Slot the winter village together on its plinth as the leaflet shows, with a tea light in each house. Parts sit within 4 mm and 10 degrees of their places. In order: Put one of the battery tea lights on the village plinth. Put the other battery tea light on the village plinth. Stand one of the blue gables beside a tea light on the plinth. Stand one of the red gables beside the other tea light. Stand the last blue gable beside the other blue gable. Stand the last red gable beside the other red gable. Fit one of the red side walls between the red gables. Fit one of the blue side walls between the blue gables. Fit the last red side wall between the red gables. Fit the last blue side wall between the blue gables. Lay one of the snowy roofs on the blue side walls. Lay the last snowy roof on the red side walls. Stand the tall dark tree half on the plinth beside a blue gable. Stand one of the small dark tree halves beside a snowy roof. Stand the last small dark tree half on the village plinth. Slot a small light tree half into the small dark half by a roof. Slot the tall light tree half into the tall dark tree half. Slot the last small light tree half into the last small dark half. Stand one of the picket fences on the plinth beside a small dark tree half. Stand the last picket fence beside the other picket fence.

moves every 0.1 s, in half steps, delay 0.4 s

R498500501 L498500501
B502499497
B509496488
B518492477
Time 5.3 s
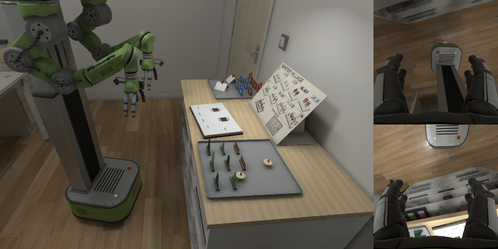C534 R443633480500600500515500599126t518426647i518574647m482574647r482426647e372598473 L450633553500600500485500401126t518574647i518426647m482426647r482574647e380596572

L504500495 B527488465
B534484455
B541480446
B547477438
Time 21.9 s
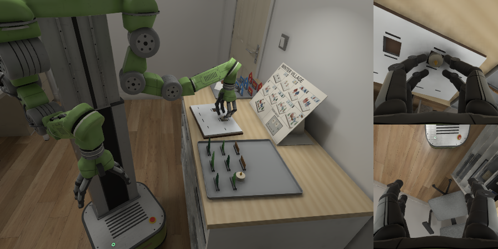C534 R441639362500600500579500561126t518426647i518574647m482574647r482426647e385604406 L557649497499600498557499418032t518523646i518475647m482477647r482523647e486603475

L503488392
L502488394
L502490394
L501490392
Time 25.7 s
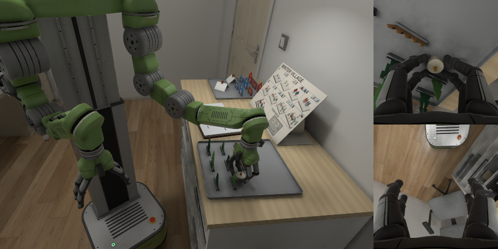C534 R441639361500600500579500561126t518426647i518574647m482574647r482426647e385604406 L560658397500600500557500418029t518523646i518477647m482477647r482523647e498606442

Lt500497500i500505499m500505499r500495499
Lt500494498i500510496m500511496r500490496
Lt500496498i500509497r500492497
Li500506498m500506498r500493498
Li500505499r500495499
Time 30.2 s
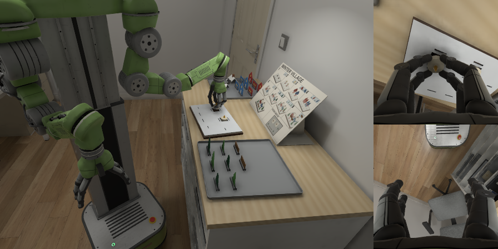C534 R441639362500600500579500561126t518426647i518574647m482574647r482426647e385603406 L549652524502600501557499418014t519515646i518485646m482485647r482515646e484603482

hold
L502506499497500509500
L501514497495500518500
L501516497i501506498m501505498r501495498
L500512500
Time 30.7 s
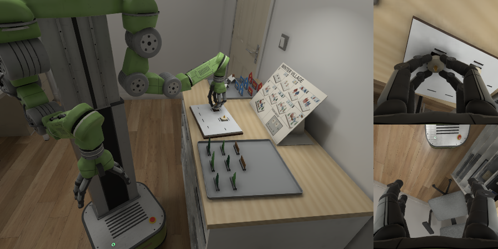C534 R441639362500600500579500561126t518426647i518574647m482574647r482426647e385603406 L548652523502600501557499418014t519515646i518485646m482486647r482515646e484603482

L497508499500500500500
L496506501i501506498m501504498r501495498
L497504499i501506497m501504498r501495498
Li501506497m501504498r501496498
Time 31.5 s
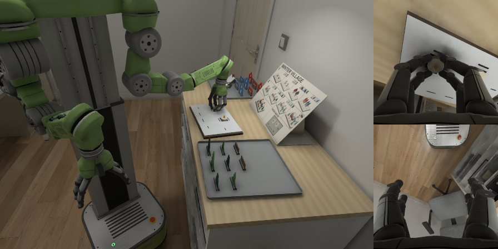C534 R441639361500600500579500561126t518426647i518574647m482574647r482426647e385603406 L549656523494600498557502418014t519515646i518485646m482485646r482514646e488603484

Lt500501500i500499500m500499500r500501500
Lt500502500m500499500
Lt500502500i500498500m500498500r500502500
Lt500503500i500498500m500497500r500503500
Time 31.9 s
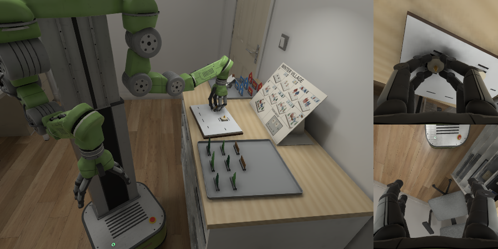C534 R441639362500600500579500561126t518426647i518574647m482574647r482426647e385603406 L549656523494600498557502418014t519515646i518485646m482486646r482515646e488603484

Lt500506500i500494500m500494500r500506500
Lt500507500i500493500m500494500
Lt500507501i500495500m500496500
Lt500505501
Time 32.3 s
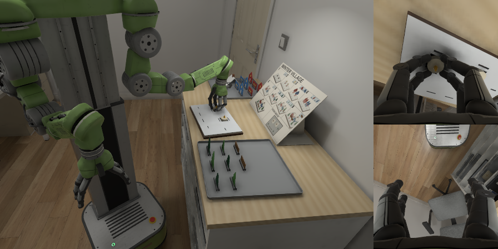C534 R441639362500600500579500561126t518426647i518574647m482574647r482426647e385603406 L549656523494600498557502418017t519516646i518483646m482484647r482516646e488603484

Lt500504501
L497498499
L497494499i500501500
L498476501
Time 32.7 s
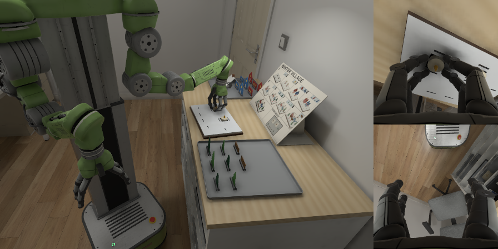C534 R441639362500600500579500561126t518426647i518574647m482574647r482426647e385603406 L549656523494600498557502418028t519522646i518477646m482478647r482521646e488603484

L498458501t500499500
L499442498t500498500
L496436498t500497500
L497446499
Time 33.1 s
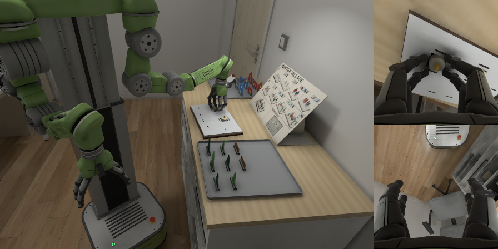C534 R441639362500600500579500561126t518426647i518574647m482574647r482426647e385603406 L549655523494600498557502418032t519525647i518477646m482478647r482522646e487603484

L497462499
L498480501
hold
hold
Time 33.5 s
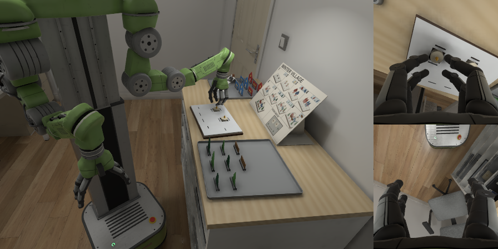C534 R441639362500600500579500561126t518426647i518574647m482574647r482426647e385603406 L549644523494600498557502418030t519524647i518478646m482478647r482522646e488597484

hold
R497498499 L497496499
R497490499e500490500 L497486499e500494500
R497474499e502476499 L497472499e501482502
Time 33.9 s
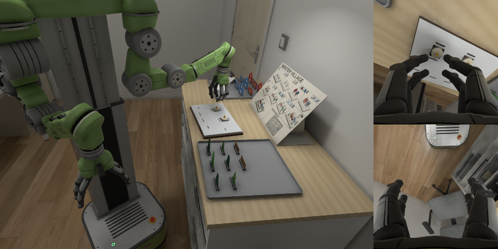C534 R441639362500600500579500561126t518426647i518574647m482574647r482426647e385603406 L549639523494600498557502418029t519522647i518478646m482478647r482522646e489593484

R498462501e502466499 L497462499e501468502
R498458501e500462500 L497458499e500462500
R497462499e500464500 L497462499e500464500
R497474499e499472503 L497474499e497470499
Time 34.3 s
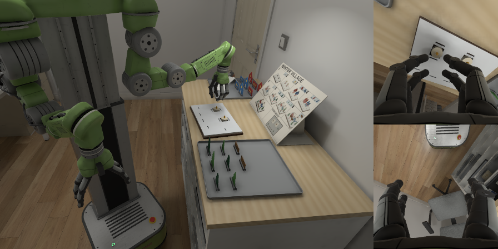C534 R441637362500600500579500561126t518426647i518574647m482574647r482426647e385603406 L549638523494600498557502418029t519522647i518478646m482478647r482522646e489593485

hold
hold
Re500500500 Le500500500
hold
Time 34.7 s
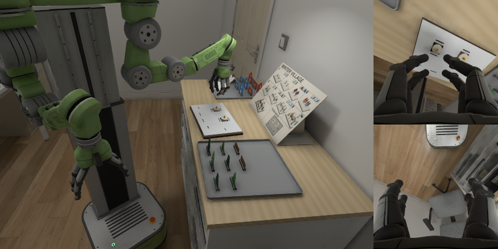C534 R441629362500600500579500561126t518426647i518574647m482574647r482426647e385595406 L549629523494600498557502418029t519522647i518478646m482478647r482522646e489585485

hold
B499500500
B496502498
B490506494
B484510491
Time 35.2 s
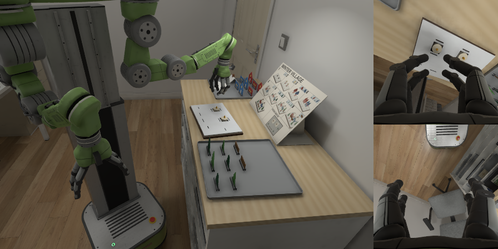C534 R441628362500600500579500561126t518426647i518574647m482574647r482426647e385593406 L549629523494600498557502418029t519522647i518478646m482478647r482522646e489583484

B477513488
L498500508 B472515485
B467519482
B462522480
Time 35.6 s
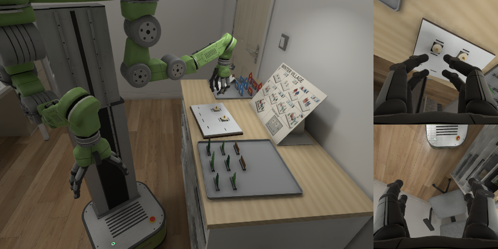C534 R440629363500600500580500560126t518426647i518574647m482574647r482426647e384593408 L549629523494600499557502418029t519522647i518478646m482478647r482522646e488583486

B457524478
B453526475
B449529473
B446532471
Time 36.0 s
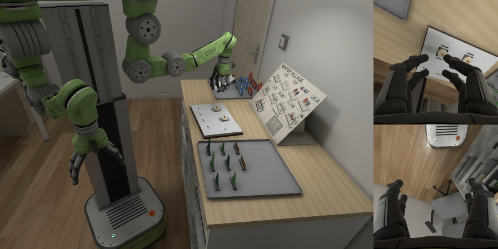C534 R435628373500600500582500557126t518426647i518574647m482574647r482426647e380593423 L550629530494600499554502416029t519522647i518478646m482478647r482522646e488583496

B444533469
B442535468
B439536467
B438536467
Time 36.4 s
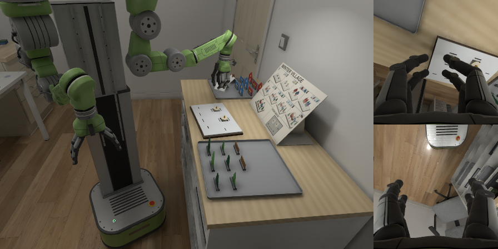C534 R426628397500600500586500551126t518426647i518574647m482574647r482426647e375593448 L553629543494600499546502411029t519522647i518478646m482478647r482522646e488583513

B438536467
B437537466
B437537466
B439536467
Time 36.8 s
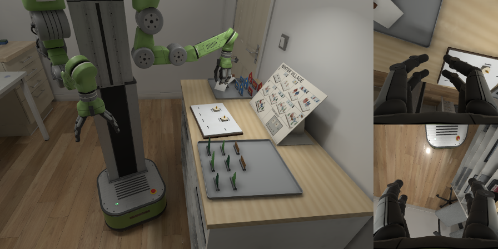C534 R417628425500600500591500542126t518426647i518574647m482574647r482426647e372593481 L558629559494600500538502407029t519522647i518478646m482478647r482522646e491583535

B441535468
B443533469
B445531471
B448530473
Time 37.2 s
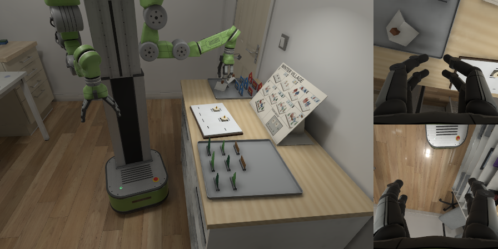C534 R411628456500600500595500533126t518426647i518574647m482574647r482426647e372593516 L564629575494600500528502404029t519522647i518478646m482478647r482522646e495583557

B452528474
B456525476
B461522479
B466520482
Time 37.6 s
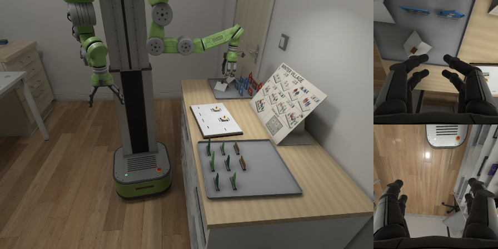C534 R408628485500600500597500524126t518426647i518574647m482574647r482426647e375593548 L572629589494600501519502402029t519522647i518478646m482478647r482522646e501583578

B471517484
B476513487
B482510490
B488507494
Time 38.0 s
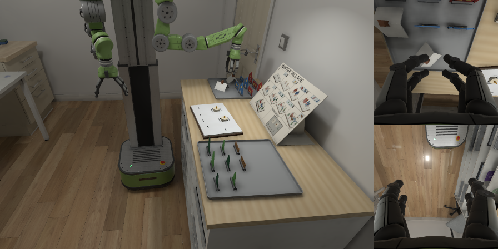C534 R408628508500600500599500516126t518426647i518574647m482574647r482426647e379593573 L579629599494600501512502401029t519522647i518478646m482478647r482522646e507583593

B494503497
hold
hold
hold
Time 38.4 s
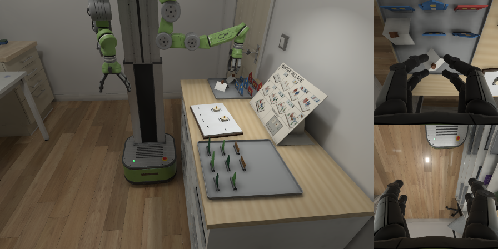C534 R408628520500600500599500512126t518426647i518574647m482574647r482426647e382593586 L583629605494600501508502400029t519522647i518478646m482478647r482522646e511583601

hold
hold
hold
hold
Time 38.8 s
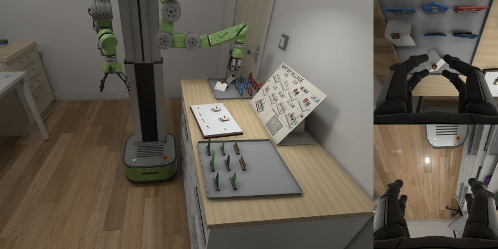C534 R408628521500600500599500512126t518426647i518574647m482574647r482426647e383593588 L583629605494600502507502400029t519522647i518478646m482478647r482522646e512583603

hold
hold
L499498496500492500500
L503500493500482500500
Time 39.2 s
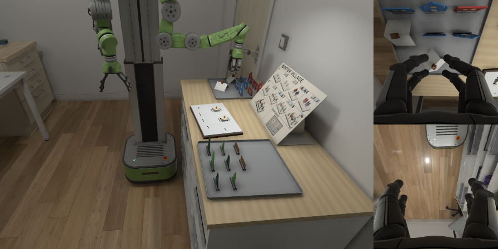C534 R408628521500600500599500512126t518426647i518574647m482574647r482426647e383593588 L583629605494600502507502400029t519522647i518478646m482478647r482522646e512583602

L507502488502474499500
L507502486502468499500
L509502485502464499500
L509502485502464499500
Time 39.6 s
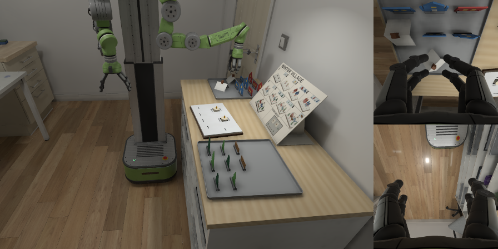C534 R408628521500600500599500512126t518426647i518574647m482574647r482426647e383593588 L583629604494600502509502400029t519522647i518478646m482478647r482522646e512583602

L509502485500464500500
L509500485499464498500
L509500485501462497500e507504496
L506502484502462499500e504498495
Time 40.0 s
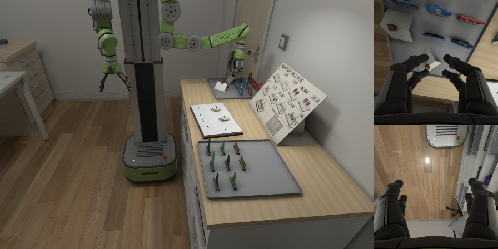C534 R408628521500600500599500512126t518426647i518574647m482574647r482426647e383593588 L585630601494600501532503405029t519522647i518478646m482478647r482522646e514585602

L506502484502464499500e506498494
L509502485501464497500e508502495
L509502485501464497500
L509502485501464497500
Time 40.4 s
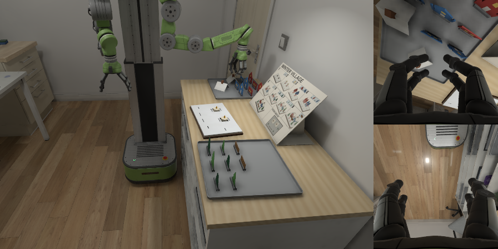C534 R408628521500600500599500512126t518426647i518574647m482574647r482426647e383593588 L588630598494600500557504418029t519522647i518478646m482478647r482522646e517587601

L509502485501464497500
L509502485501464497500e508504495
L509500485501464497500e508500495
L508502483501462497500
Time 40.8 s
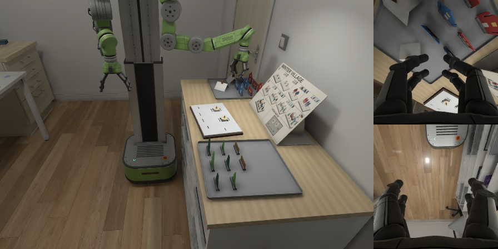C534 R408628521500600500599500512126t518426647i518574647m482574647r482426647e383593588 L590631594495600500577504437029t519522647i518478646m482478647r482522646e518587599

L509502485501462497500
L509502485501464497500
L507502486501464497500
L507504486501464497500
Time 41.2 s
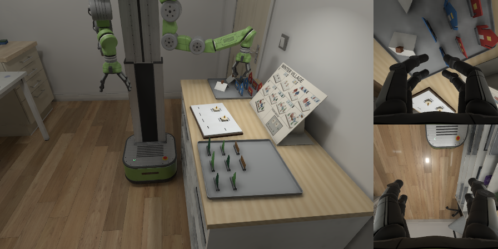C534 R408628521500600500599500512126t518426647i518574647m482574647r482426647e383593588 L593632590497600499592503460029t519522647i518478646m482478647r482522646e520588598

L507506486501468497500
L507508488499474498500
L504508492499480498500
L502506496502486499500
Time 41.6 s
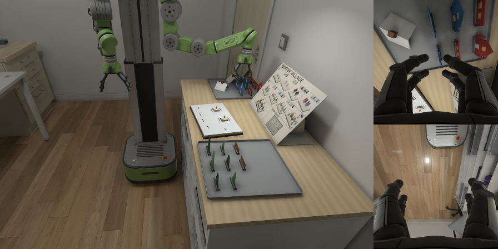C534 R408628521500600500599500512126t518426647i518574647m482574647r482426647e383593588 L595633586499600500599501487029t519522647i518478646m482478647r482522646e522591596

hold
hold
hold
hold
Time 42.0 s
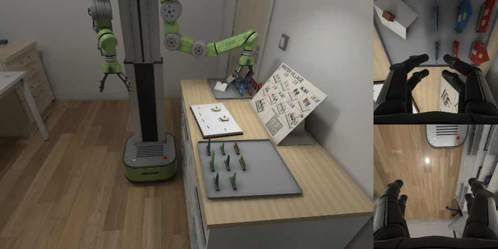C534 R408628521500600500599500512126t518426647i518574647m482574647r482426647e383593588 L597635584500600500600500508029t519522647i518478646m482478647r482522646e523593595

L498516501497500499500t500497500i500502500m500503500r500498500
L499536503t500495500i500504500m500505500r500496500
L499546503t500495500m500505500
L499548503t500495500i500504500m500505500r500496500
L498538501t500495500i500504500m500505500r500496500
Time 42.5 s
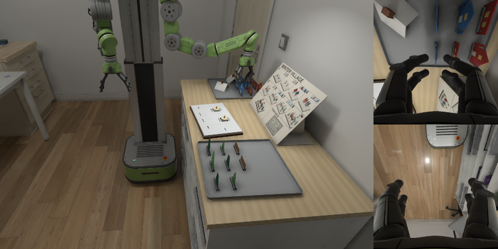C534 R408628521500600500599500512126t518426647i518574647m482574647r482426647e383593588 L597635583500600501599500511029t519522647i518478646m482478647r482522646e524593595

L497526502t500495500i500504500m500505500r500496500
L497512502t500495500i500504500m500505500r500496500
Lt500495500i500504500m500505500r500496500
Lt500495500i500504500m500505500r500496500
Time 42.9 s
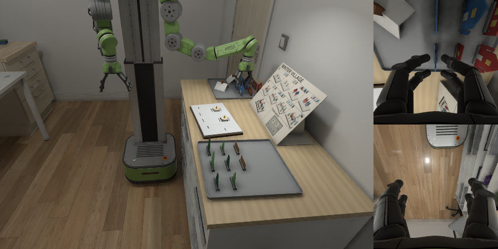C534 R408628521500600500599500512126t518426647i518574647m482574647r482426647e383593588 L597645584500600499599500511020t519517647i518482646m482483647r482518646e523599595

Lt500495500i500504500m500505500r500496500
Lt500495500i500504500m500505500r500496500
Lt500498500i500504500m500503500r500496500
L498498501t500500499i500504500m500501499r500496500
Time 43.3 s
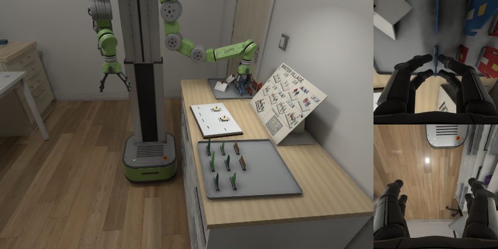C534 R408628521500600500599500512126t518426647i518574647m482574647r482426647e383593588 L597649584500600499599500511009t519511647i518486646m482488647r482514646e522601596

Li500505500r500496500
L498496501t500498499i500501500m500503499r500498500
L498486501t500488495i500513494m500516493r500487494
L498472501t500479489i500525485m500529484r500475485
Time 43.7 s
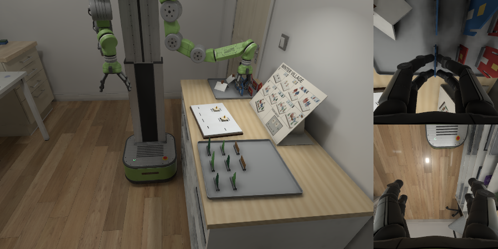C534 R408628521500600500599500512126t518426647i518574647m482574647r482426647e383593588 L597649584500600499599500511001t519507647i518490646m482491648r482510646e522601596

L498458501t500474484i500534476m500536475r500466476
L495446496i500534477m500535476r500467477
L485448469t500476485m500534477
L473460437501498502500
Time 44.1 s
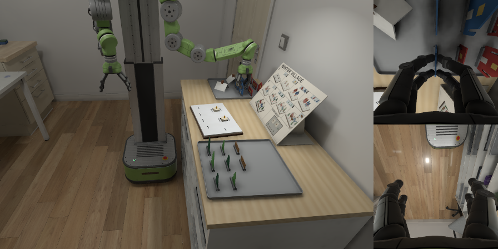C534 R408628521500600500599500512126t518426647i518574647m482574647r482426647e383593588 L597648584500600499599500511000t519507647i518492647m482492647r482508647e522600596

L463480414501496502500
L461494404500496500500
L458502400498496501500
L458502400498496501500
